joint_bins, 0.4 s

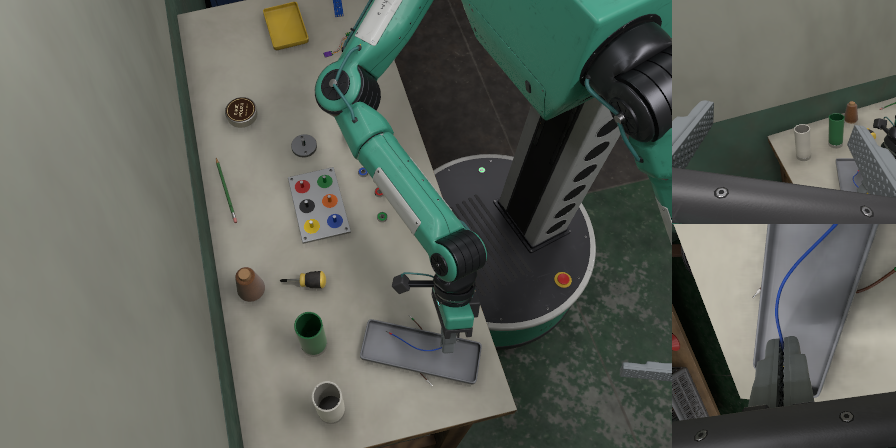R joints 59 -17 -93 76 -137 67 118, 436 339 57, 24 38 -89, -30 -85 -44, 2. L joints -12 38 71 110 116 -87 121, 361 593 398, 82 -57 -7, -57 -78 -27, 110. Torso joints 696. Camera 711 585 1225, -16 -43 -89, -89 46 -6

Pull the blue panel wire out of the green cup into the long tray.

121 122 123 115 123 120 127 0 128 128 128 128 128 128 128 255 128
